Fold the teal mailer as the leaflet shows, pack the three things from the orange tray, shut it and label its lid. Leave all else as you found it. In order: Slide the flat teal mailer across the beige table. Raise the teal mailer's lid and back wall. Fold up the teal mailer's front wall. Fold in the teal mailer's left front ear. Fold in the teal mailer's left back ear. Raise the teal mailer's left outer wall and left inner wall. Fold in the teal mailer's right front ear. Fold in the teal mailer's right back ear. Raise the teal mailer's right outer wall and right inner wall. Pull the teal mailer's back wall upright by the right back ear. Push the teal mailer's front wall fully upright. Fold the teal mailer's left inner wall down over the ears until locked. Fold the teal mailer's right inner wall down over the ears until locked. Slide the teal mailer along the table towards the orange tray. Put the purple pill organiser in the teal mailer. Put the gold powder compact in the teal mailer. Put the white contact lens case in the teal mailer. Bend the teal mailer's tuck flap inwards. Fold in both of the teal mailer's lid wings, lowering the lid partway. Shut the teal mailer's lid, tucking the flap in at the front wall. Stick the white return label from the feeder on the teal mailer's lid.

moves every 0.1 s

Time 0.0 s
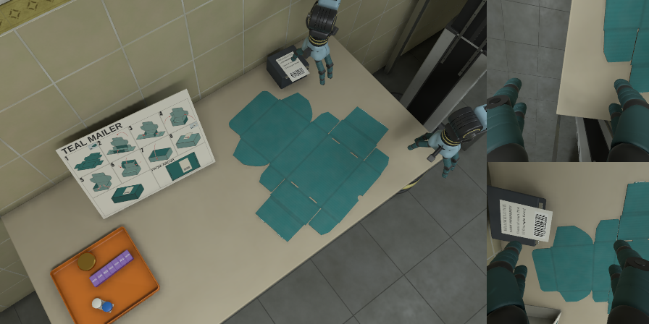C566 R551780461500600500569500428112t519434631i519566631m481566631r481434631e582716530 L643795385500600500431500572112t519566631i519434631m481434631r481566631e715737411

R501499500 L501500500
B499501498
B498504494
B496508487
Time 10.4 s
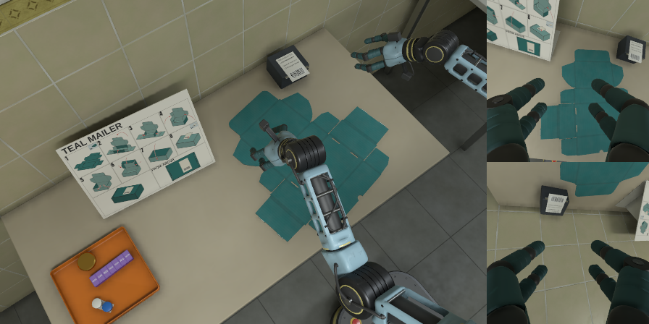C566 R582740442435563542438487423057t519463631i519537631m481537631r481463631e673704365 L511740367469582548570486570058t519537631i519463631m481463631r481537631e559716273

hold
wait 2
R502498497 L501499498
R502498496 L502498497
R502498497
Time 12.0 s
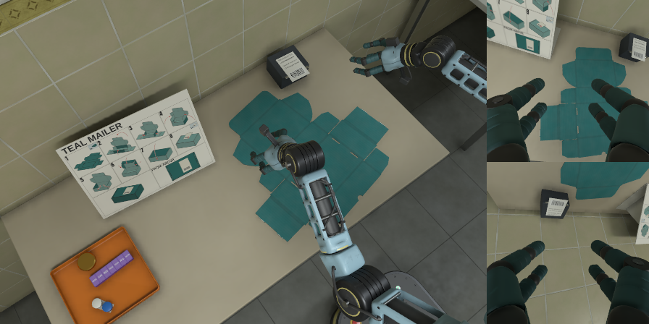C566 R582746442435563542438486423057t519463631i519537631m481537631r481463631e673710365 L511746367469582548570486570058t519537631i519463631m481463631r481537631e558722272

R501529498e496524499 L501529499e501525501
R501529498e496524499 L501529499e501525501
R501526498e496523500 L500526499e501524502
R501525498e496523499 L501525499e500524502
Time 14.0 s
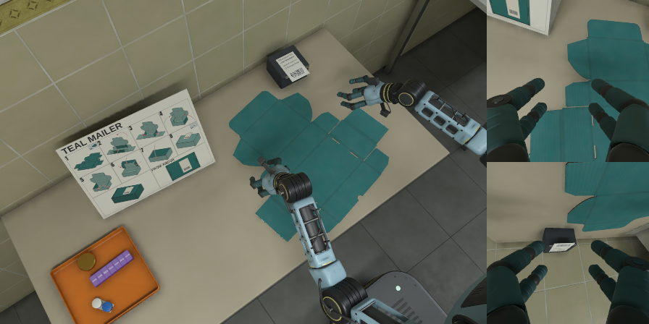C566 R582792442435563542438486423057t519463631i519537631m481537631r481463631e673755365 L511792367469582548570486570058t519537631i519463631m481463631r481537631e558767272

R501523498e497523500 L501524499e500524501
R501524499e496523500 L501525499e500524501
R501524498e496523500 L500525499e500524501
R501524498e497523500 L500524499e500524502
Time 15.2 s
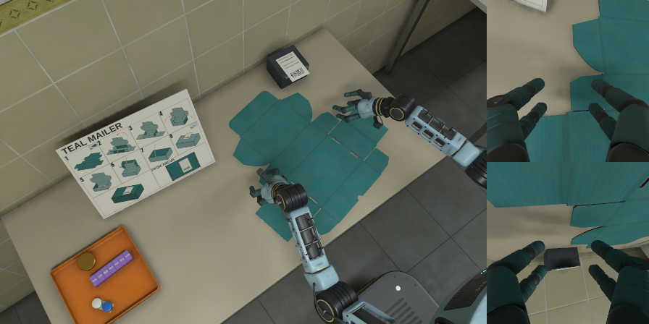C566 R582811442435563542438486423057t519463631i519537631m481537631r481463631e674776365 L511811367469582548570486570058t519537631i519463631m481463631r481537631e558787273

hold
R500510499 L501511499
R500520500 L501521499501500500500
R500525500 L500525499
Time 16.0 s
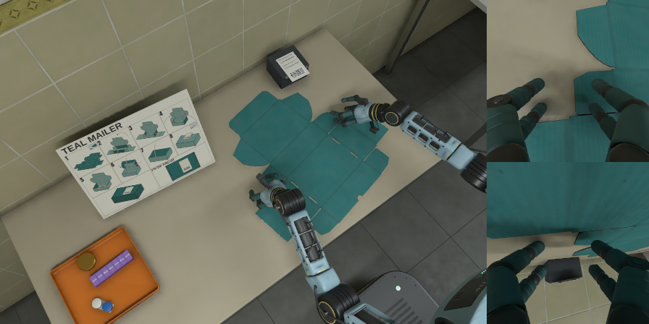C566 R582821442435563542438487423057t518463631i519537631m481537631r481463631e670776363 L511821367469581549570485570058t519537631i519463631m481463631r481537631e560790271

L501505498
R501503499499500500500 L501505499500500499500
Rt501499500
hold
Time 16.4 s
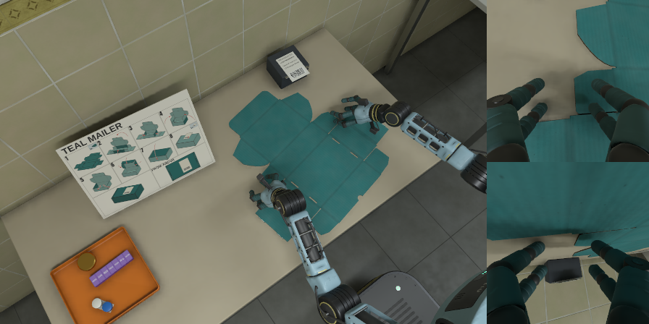C566 R582821442434563542438487423057t518464631i519537631m481537631r481463631e669776363 L511821367468581549571486569058t519537631i519463631m481464631r481537631e560790271

R502502498 L502504498
R507501492 L508503491500501499500
R515500483499501500500 L516502483500502499500
R523500473499503500500 L525501473500504499500
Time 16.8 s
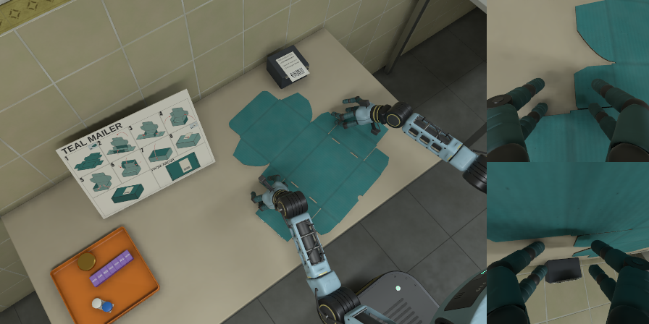C566 R584821440435563542438487423057t518463631i519537631m481537631r481463631e674780363 L513821364469581549572486568058t519537631i519463631m481464631r481537631e560792269

R528500466499504500500t502499501 L530502466501507498500
R530500463499505500500 L531502463501508499500m500497501e504521460
R530501463499505500500 L532502462500508499500e504517460
R530502465499505500500 L532502462499508499500
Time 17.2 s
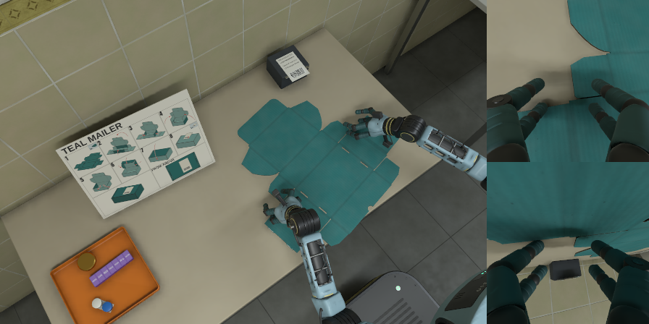C566 R594820428437563546433487427058t519463632i519537631m481537631r481463631e692789360 L524821352473581552577486562058t519537631i519463631m481464631r481537631e562800255

R529502466499504500500t500499500 L532503462499509498500
R529502465499504500500 L529503467500508499500m500498500
R529502465499505500500t500499499 L523503473500506499500
R529501465499505500500
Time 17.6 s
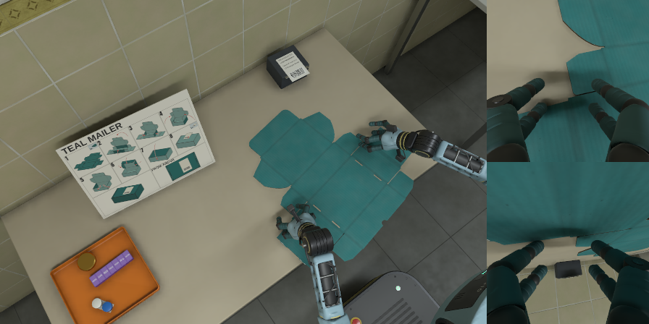C566 R605821417440563549429487431058t519462631i519537631m481537631r481463631e705793355 L535821341478581554583486554058t519537631i519463631m481463631r481537631e565804242

R529501465499505500500 L504503494m500498500
R530501465499505500500
R530501465500505500500 L500502500
R526501469500504500500
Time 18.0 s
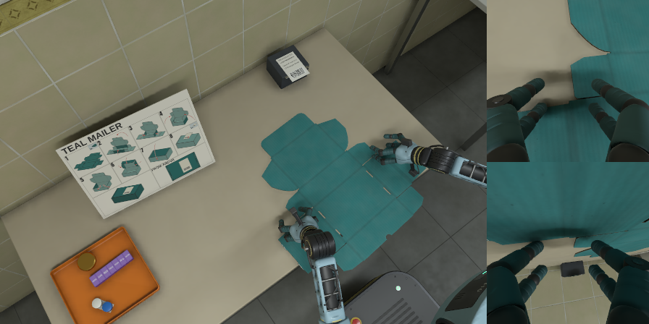C566 R615821405443563553425487435059t519462631i519537631m481537631r481463631e718794349 L535821340479581554583486554058t519537631i519463631m481463631r481537631e565804241

R520501475499503500500
R511501486499502500500t500501500
R504498495 L500499500
R499485503t500500501 L499485502499500501500
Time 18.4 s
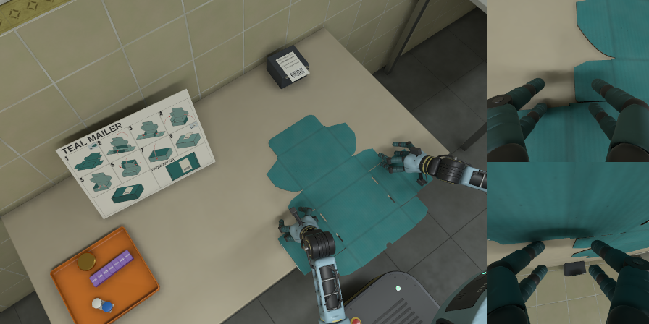C566 R620821399444563554423487437057t519463631i519537631m481537631r481463631e723793346 L535821340479581554583486554058t519537631i519463631m481463631r481537631e565804241

R497470506 L497469504500500500500
R495464500 L492462511505499493500m500499500
R493469489e489501506 L486468518511498481500m500501500
R489482472501501499500 L479482528520496467500
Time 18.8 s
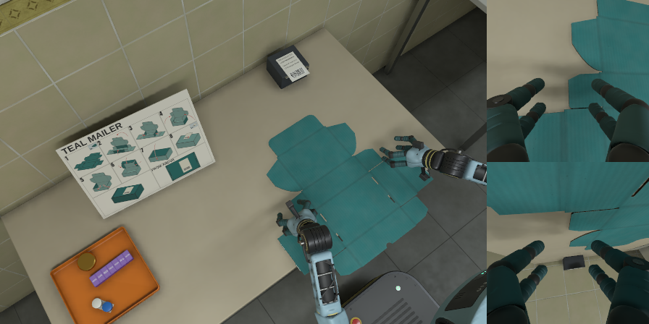C566 R619810399445564554423486437058t519463632i519537631m481537631r481463631e721792349 L533810344485580558581476554058t519537631i519463631m481462631r481537631e563802248

R485495456502501497500 L474494534527494456500
R481502440503502496500 L471499537530493451500
R478504429503502496500 L472500536530493452500
R477503424503503496500 L477502530525494460500
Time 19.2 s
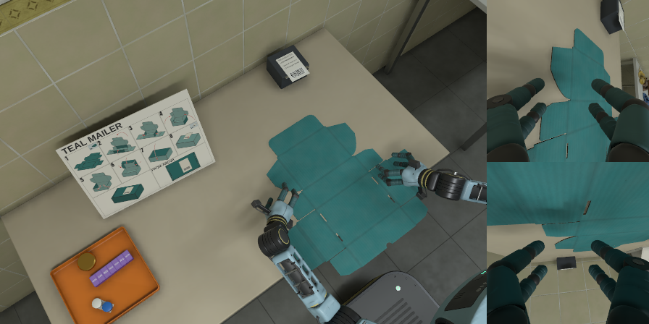C566 R613810380449564557421492439058t519463632i519537631m481537631r481463631e713799345 L524808357520554581548422540058t519537631i519463631m481462631r481537631e564800259

R477503423503502496500 L484508522519495470500
R478502426503502496500 L492519512
R480502431503502496500 L498527504
R484503444 L501521500500499501500
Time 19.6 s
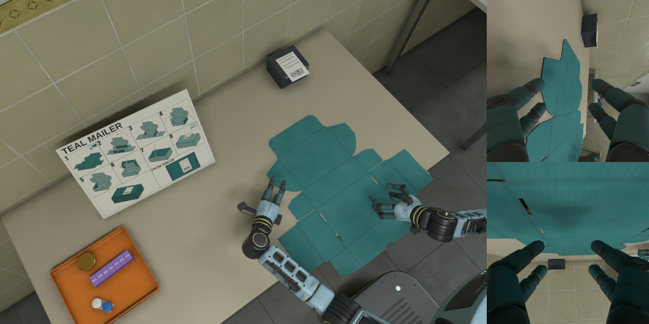C566 R606811356453564561420497441058t519463632i519537631m481537631r481463631e698807336 L520812363529533590524407527058t519537631i519463631m481462631r481537631e564797266

R489507460501501498500 L502509498
R495515480 L502500499
R499522493
R501518500
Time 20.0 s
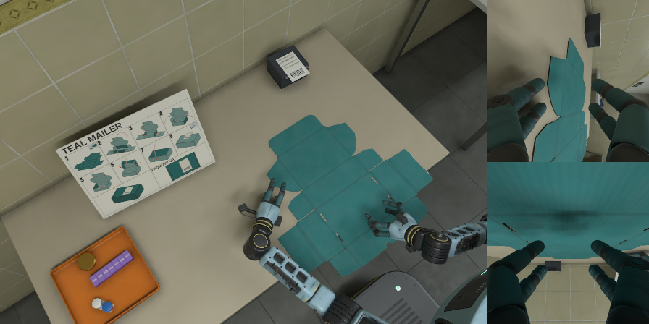C566 R602815343456564563419500442058t519463632i519537631m481537631r481463631e694809331 L520815363528534590525407528058t519537631i519463631m481462631r481537631e564797265

hold
hold
hold
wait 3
R500500501 L501499500
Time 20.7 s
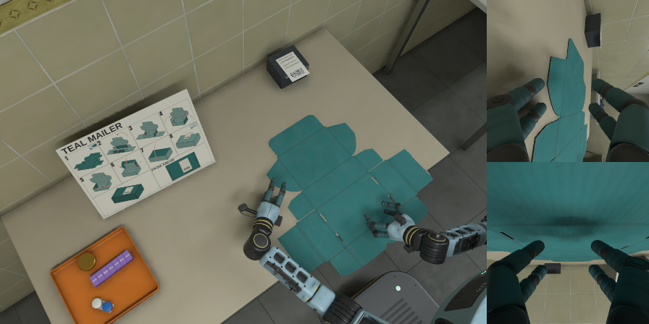C566 R602818344455564562419500442058t519463632i519537631m481537631r481463631e695809331 L520815363528534590525407528058t519537631i519463631m481462631r481537631e564797265

hold
hold
R501500500 L501499500
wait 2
R502507498
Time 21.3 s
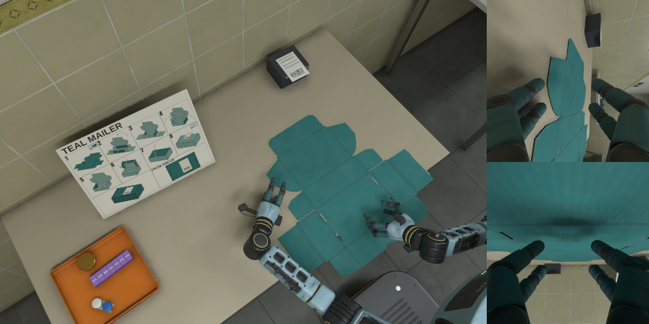C566 R602818344455564562419500442058t519463632i519537631m481537631r481463631e695809331 L520815363528534590525407528058t519537631i519463631m481462631r481537631e564797265

R502513497
R502512498
R501506499
R501503499
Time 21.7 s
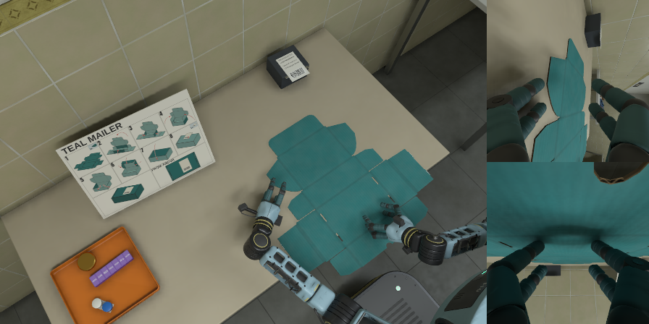C566 R602821344455564562419500442058t518463632i519537631m481537631r481463631e696809330 L520815363528534590525407528058t519537631i519463631m481462631r481537631e564797265

R501504499t500500499
R501505500
R501505500
hold
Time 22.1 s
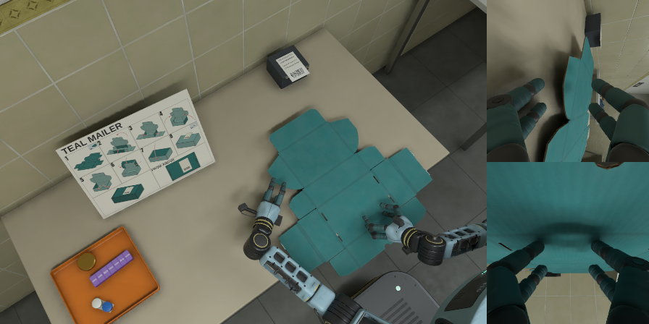C566 R602822344455564562419500442058t518463631i519537631m481537631r481463631e697809330 L520815363528534590525407528058t519537631i519463631m481462631r481537631e564797265

hold
hold
L508499510502500500500
Rt500500501i500501500 L516499521504501500500
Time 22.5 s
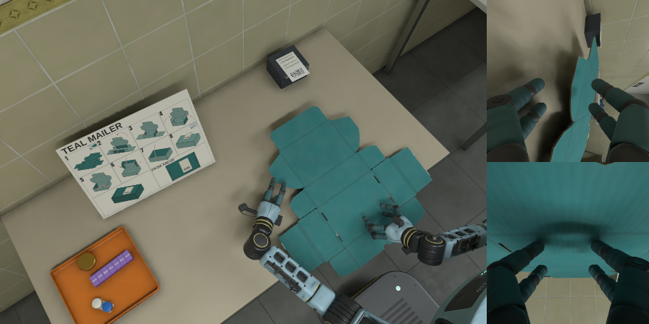C566 R602823344455564562419500442058t518463631i519537631m481537631r481463631e697809330 L520815363528534590525407528058t519537631i519463631m481462631r481537631e565797266

L524498532505501500500
L527497535506501500500
L524498531505501500500
R500499500 L517498522504501500500
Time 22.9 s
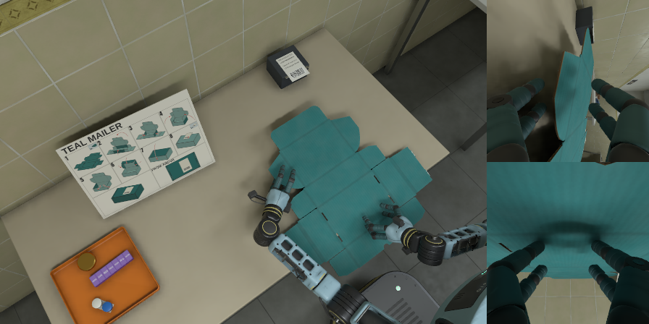C566 R602823344456564562419500442058t518464631i519537631m481537631r481463631e697809330 L529815376529527592525405520058t519537631i519463631m481462631r481537631e568795272

R498489502t501499500i500500501 L509499511
R494480507 L503499503
R486482520
R479492530 L500499498
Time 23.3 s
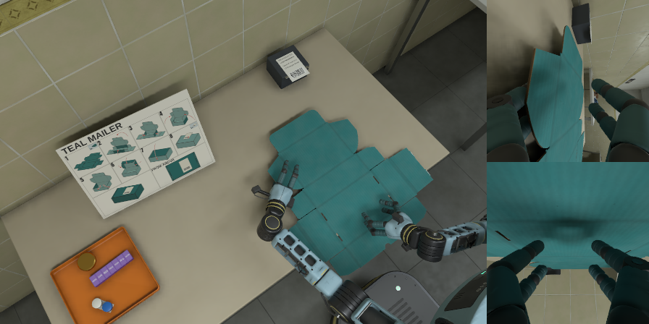C566 R600818346456565562419500442059t519463631i519537632m481537631r481463631e694809332 L531815379530526592525405519058t519537631i519462631m481462631r481537631e568794274

R478503532i500500499 Li500501500
R483509525t499500500
R491514513
R498516504 L502496498502500501500
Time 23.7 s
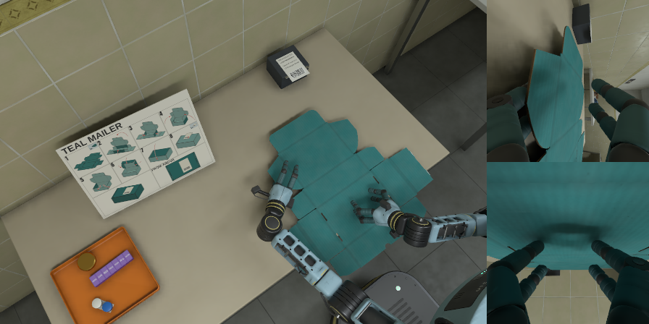C566 R593820356456565562419500442059t518463631i519537631m481537631r481463631e690808334 L530815379530526592525405519058t519537631i519462631m481462631r481537631e569794274

R502512499 L504485493512503505500i500501499
R502508499 L507471487523506510500m500501500
Rt501501500i500500501 L513460477533509518500m500502500
L520455468538510526500i500501500m500503500
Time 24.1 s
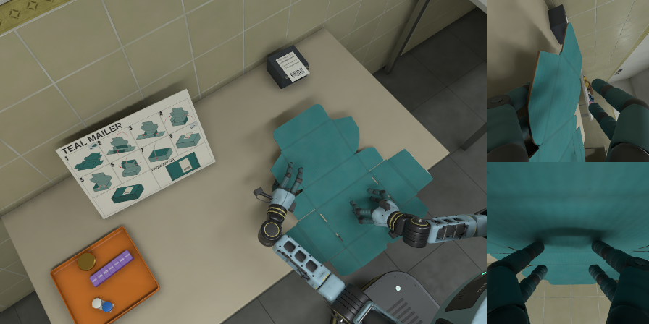C566 R593821356455564562418499442059t517463631i519537630m481537631r481463631e690808334 L533806374533508594536407495058t519537631i519462631m481460631r481537631e571798272

Rt502501500 L525458461536513533500m500505500
L528464458531516539500
R501507499i500499501 L530473456526518543500m500506500
Rt502501500 L531480454522516546500m500506499
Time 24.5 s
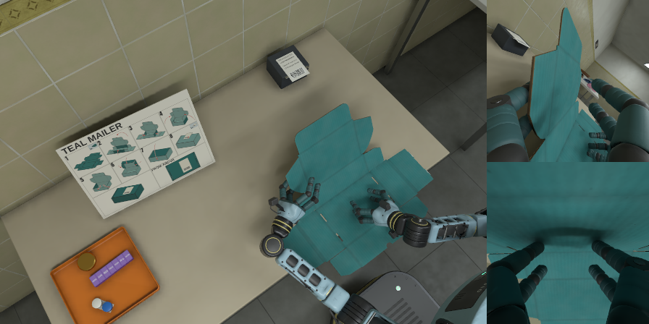C566 R593821356455564562419499442059t517463631i519538631m481537631r481463631e690808334 L541794362547491588565436459059t519537631i519462631m481461631r481537631e575803265

Rt503501500 L533489453519513548500i500502501
L534496452519509549500m500505499
L534505450520508549500i500501500
Ri500499501 L534514449522507548500
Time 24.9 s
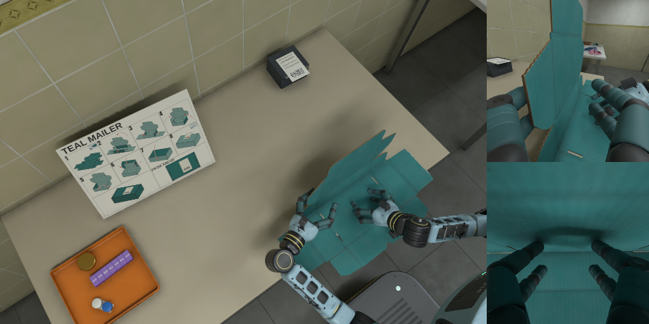C566 R593821356455564562419500441059t518462631i519537631m481537631r481463631e690808334 L553790345560505580580493440058t519537631i519463631m481463631r481537631e578808253

L533524449523506549500
L532532451523503549500
Ri500499501 L526535459520500543500
L518528472514499530500
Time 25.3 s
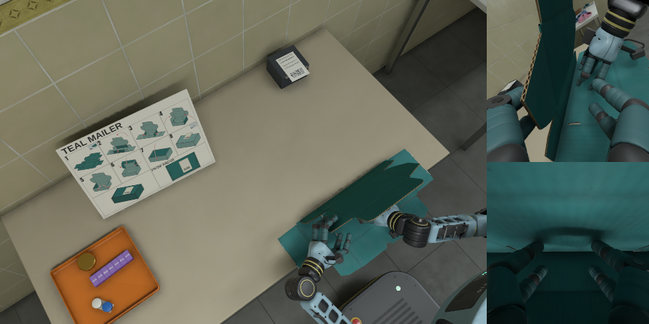C566 R593821356454564562419500441059t518462631i519537631m481537631r481463631e690808334 L566801326554520582559560446058t519537631i519463631m481464631r481537631e591813234

Rt503502500 L500501502499501499500
Ri500499501 L482473530484503469500m500502500
L468461551475501449500
L463464560472498442500
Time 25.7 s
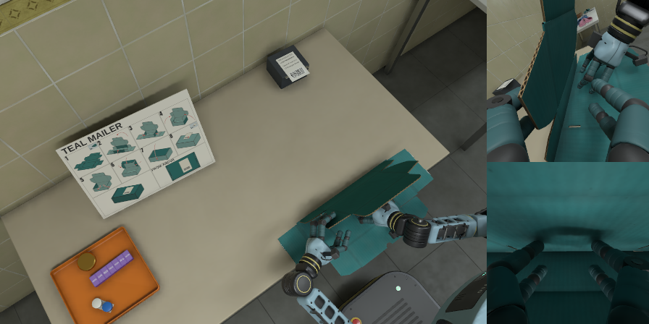C566 R593821356455564562419500441058t519463631i519537632m481537631r481463631e690808334 L562796332559516579569540440057t519537631i519463631m481465631r481537631e584812241

Rt502502500 L460477563472495438500
L460489562474493438500m500500501
L466501554478491446500
L474508543482490457500
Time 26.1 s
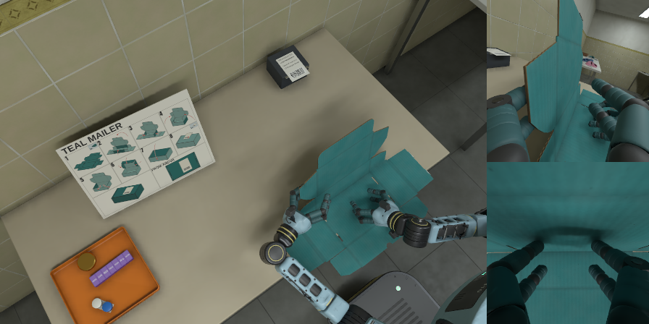C566 R593821356455564562419500441058t519463631i519537632m481537631r481463631e690808334 L548790353559496580574464443057t519537631i519463631m481464631r481537631e573804261

Ri500499500 L478509524487491472500m500499500
Rt501502500 L476507507491493483500
L460507491493494487500
Rt501502501 L448508483493494486500
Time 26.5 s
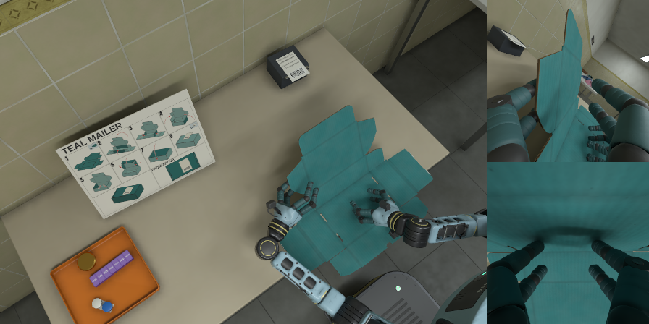C566 R593821356455564562419500441058t519463631i519537631m481537631r481463631e690808334 L540793359551491586565439455057t519537631i519463631m481463631r481537631e571801264

L458506485495495490500
L478503492497497495500
hold
hold
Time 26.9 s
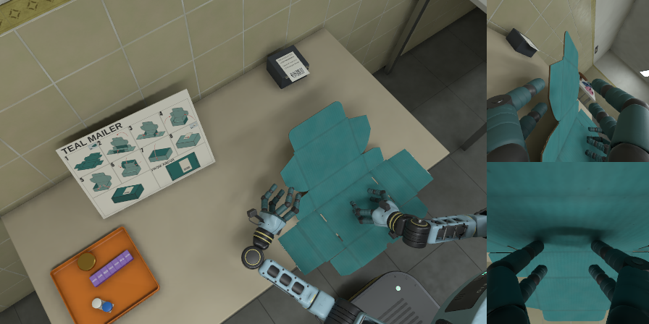C566 R593821356455564563419500442058t519463631i519537631m481537631r481463631e690808334 L527795354546490588560430461057t519537631i519463631m481463631r481537631e565799263

Ri500499500
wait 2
L500501501
Rt501503500
L500501501
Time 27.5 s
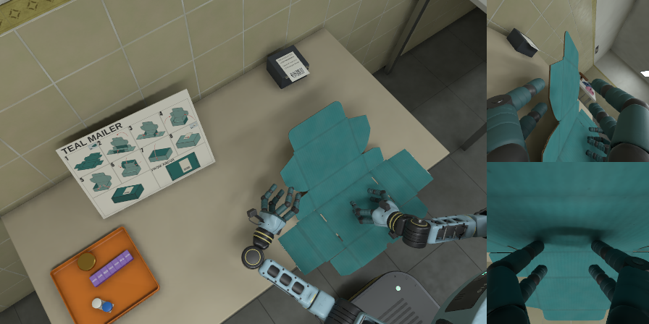C566 R593821356455564563418500442058t519463631i519537631m481537631r481463631e690808334 L526795354545490589560430461057t519537631i519463631m481463631r481537631e565799263

hold
hold
hold
L502496489502504518500
Rt502503500 L503493478504508536500
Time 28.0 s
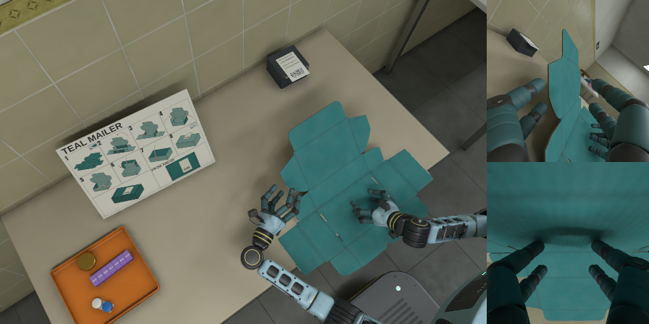C566 R593821356455564563418500442058t518463631i519537631m481537631r481463631e690808334 L527794352548495587567438459057t519537631i519463631m481463631r481537631e565798263

L503490468506512551500
L504490464507514557500
L504488462507514560500
R502506501498500499500 L506488461507514561500e489501470
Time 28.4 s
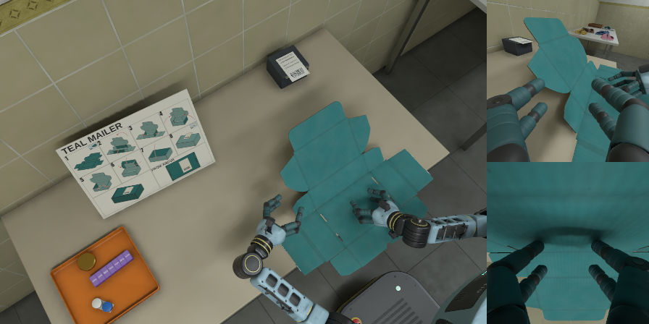C566 R593821356455564563419500442058t519463631i519537631m481537631r481463631e690808334 L528791339554526580583497445057t519537631i519463631m481463631r481537631e559798254

R505494507494500496500 L508490463507516560500
R508482515488500492500i500498500 L512493465506520559500
R510482522479500486500t501500500i500498500 L519499471505528555500
R512491525471500480500t499498500i500500499 L527504476503535552500e484488473
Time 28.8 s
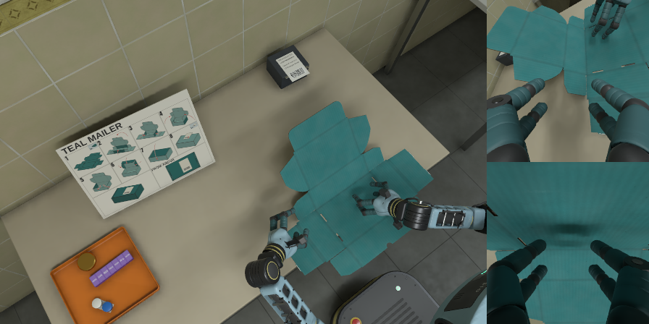C566 R595818360462576554418500442055t520466631i519536631m481537631r481463631e686806337 L532790328544554572555547431057t519537631i519463631m481463631r481537631e556798243

R512499526466500476500i500501500 L532509481501539549500e481483475
R511500527464500475500t499498500 L534512483499542547500e480481477
R510503524465499477500t499499500e464468530 L535512483498546543500e477475481
R509507521469499480500e478461539 L536512483497549538500e473468485
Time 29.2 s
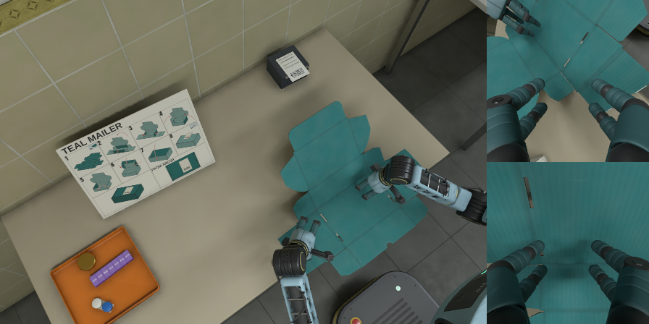C566 R599819369489598515419500442058t519463631i519537631m481537631r481463631e672798344 L543794322535579551483559421057t519537631i519463631m481463631r481537631e549792234

R507512514481500487500e495470534 L535512483495552533500e472464493
R505516506492501495500e505484520 L535512483493554529500e473462502
R503520500e509498507 L537513484492556527500e477465511
R502519499501500501500 L541515486493556526500e484473519
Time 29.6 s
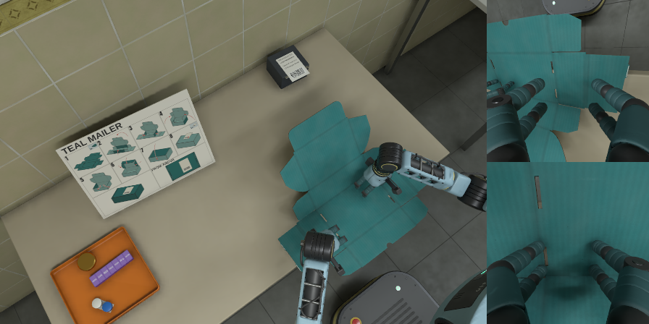C566 R601824372500600499419500442058t518463631i519537631m481537631r481463631e672791353 L557800315523595520414530458057t519537631i519463631m481463631r481537631e540779233

L551518493497557525500e491483528
L559521501500558522500e497491537
R501510500 L566523507502559520500e504498546
L570523509502559519500e509499554
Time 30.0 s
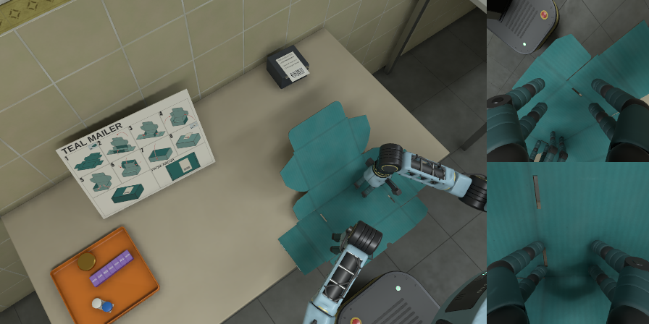C566 R601825372500600500419500442058t518463631i519537631m481536631r481462631e672790353 L578808315504599509404502528057t519537631i519463631m481463631r481537631e538774245

Rm500501501 L571522510502559518500e514499558
L567522508503555518500e517494558
L552529503511540522500e515495543
Rm500502501r500501501 L535536497522524525500
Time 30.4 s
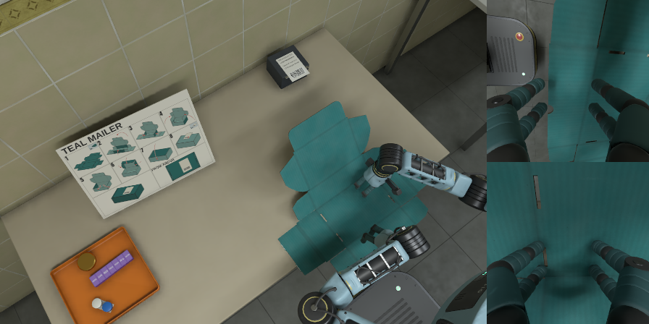C566 R601824372500600500419500442058t518463631i519537631m481537631r481463631e672790353 L599817318485597519440475576057t519537631i519463631m481463631r481537631e543773265

L518534493527511522500
L509526493524503516500
L503515496515499508500i500499500
L501507498507499503500
